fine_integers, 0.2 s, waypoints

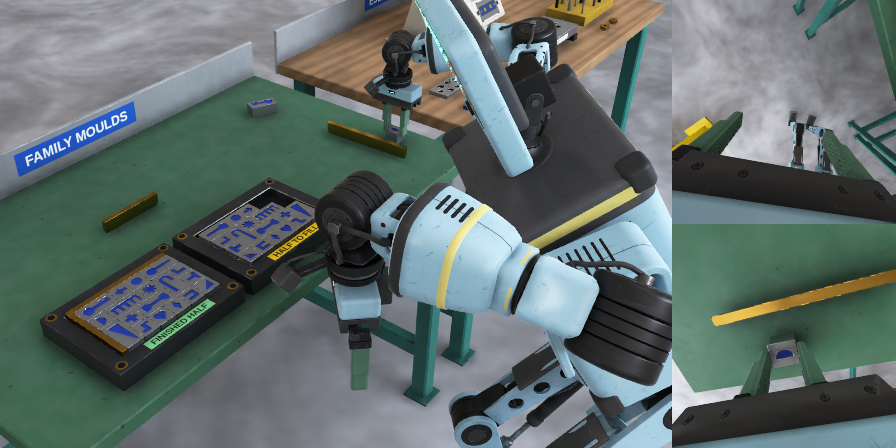R 201 -688 34, 0 0 -100, 73 -68 0, 35. L 443 316 275, 0 0 -100, 0 -100 0, 110. Base. Camera 552 1071 997, -9 -81 -57, -99 12 0
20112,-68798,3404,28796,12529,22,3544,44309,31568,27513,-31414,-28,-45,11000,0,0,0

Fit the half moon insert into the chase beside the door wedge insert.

20113,-68798,4204,28819,12492,18,0,44316,31564,27510,-31414,-28,-43,11000,-2,3,1
